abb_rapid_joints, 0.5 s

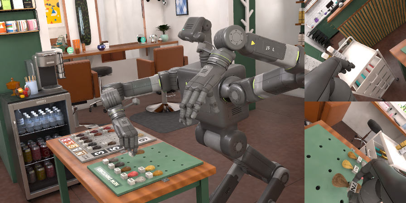R joints 89 24 -79 93 99 -64 -25, 466 37 914, 0 0 -100, 1 100 0, 9, tips 15 30 124, 16 63 125, 6 44 67, -10 41 59, -21 40 53. L joints 3 111 30 98 105 -76 19, 441 434 1148, 0 0 -100, -100 0 0, 96, tips 15 12 123, 21 -106 124, 4 -106 125, -13 -107 122, -28 -104 102. Torso joints 226. Base. Camera 1007 1127 1430, -50 -83 -26, -84 53 -8
T_ROB_R: MoveAbsJ [89.3,24.3,-79.3,92.8,98.7,-63.6,-24.6], vmax, fine, tool0;
T_ROB_R: g_MoveTo 8.6;
T_ROB_R: Set_thumb [14.9,29.9,124.0];
T_ROB_R: Set_index [15.5,63.3,125.2];
T_ROB_R: Set_middle [6.3,43.6,66.5];
T_ROB_R: Set_ring [-9.5,40.5,58.7];
T_ROB_R: Set_little [-21.2,40.0,53.2];
T_ROB_L: MoveAbsJ [2.6,111.5,30.0,98.4,104.7,-75.7,19.1], vmax, fine, tool0;
T_ROB_L: g_MoveTo 96.0;
T_ROB_L: Set_thumb [15.0,12.0,123.1];
T_ROB_L: Set_index [21.1,-105.6,124.2];
T_ROB_L: Set_middle [4.0,-106.2,125.3];
T_ROB_L: Set_ring [-12.6,-106.9,121.5];
T_ROB_L: Set_little [-28.2,-104.4,102.2];
Set_torso [225.8];
Set_base [0.0,0.0,0.0];

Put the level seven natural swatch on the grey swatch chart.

T_ROB_R: MoveAbsJ [87.1,48.0,-76.4,107.9,106.0,-66.6,-33.4], vmax, fine, tool0;
T_ROB_R: g_MoveTo 0.0;
T_ROB_R: Set_thumb [16.8,47.7,118.5];
T_ROB_R: Set_index [18.0,47.2,119.6];
T_ROB_R: Set_middle [6.3,44.7,63.1];
T_ROB_R: Set_ring [-10.0,41.9,56.6];
T_ROB_R: Set_little [-21.1,40.6,51.6];
T_ROB_L: MoveAbsJ [2.5,111.3,29.9,98.3,104.6,-75.6,19.0], vmax, fine, tool0;
